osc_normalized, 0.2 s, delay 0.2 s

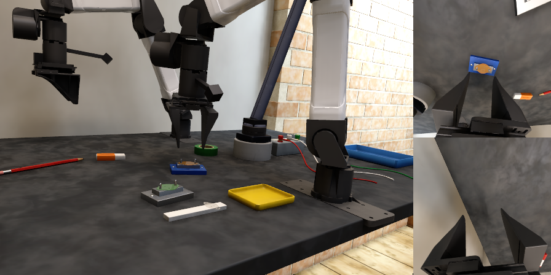R 397 -297 967, 0 -1 -100, -1 100 -1, 75. L 232 81 913, -2 -8 -100, 94 -34 1, 49. Camera 556 659 1040, -52 -84 -17, -85 52 7

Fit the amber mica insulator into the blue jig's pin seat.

[0.000, 0.000, 0.000, 0.000, 0.000, 0.000, -1.00, -0.028, 0.033, 0.105, 0.000, 0.000, 0.000, -0.30]
